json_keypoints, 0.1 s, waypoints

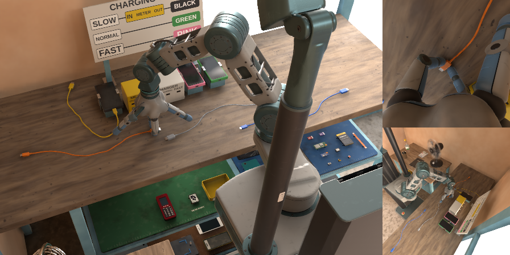R 490 259 18, 0 0 -100, 99 -14 0, 13, tips 0 -15 158, 124 0 139, 0 17 157, -124 0 138. Base. Camera -489 534 1123, 62 -26 -74, -38 -92 0
{"arm": {"points": [491.1, 259.3, 137.9, 474.0, 261.5, 17.9, 507.0, 256.8, 17.8], "thumb": [0.0, -15.4, 157.7], "index": [123.6, 0.0, 138.5], "middle": [0.0, 17.0, 157.4], "ring": [-123.9, 0.0, 138.2]}, "base": [0.0, 0.0, 0.000]}

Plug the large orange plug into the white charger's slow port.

{"arm": {"points": [490.9, 259.4, 136.5, 480.6, 260.6, 16.6, 500.4, 257.5, 16.5], "thumb": [0.0, -11.8, 157.0], "index": [119.9, 0.0, 142.1], "middle": [0.0, 12.7, 155.8], "ring": [-120.8, 0.0, 141.4]}, "base": [0.1, 0.0, 0.000]}
